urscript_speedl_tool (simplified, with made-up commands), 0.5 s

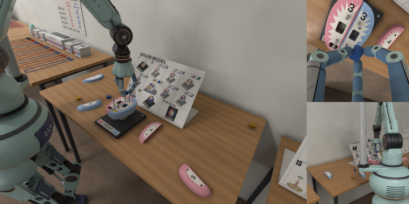R -112 410 648, 1 100 0, 78 -1 -62, 22, tips 0 -20 146, 17 10 146, -15 9 146. Base. Camera 598, 2 58 81, 100 -4 0

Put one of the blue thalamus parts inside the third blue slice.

speedl(in_tool([0.007, -0.019, 0.011, 0.00, 0.00, 0.02]), a=5)
rq_move(242)
set_thumb([0.000, 0.000, 0.000])
set_index([0.000, 0.000, 0.000])
set_middle([0.000, 0.000, 0.000])
set_base([0.000, 0.000, 0.000])
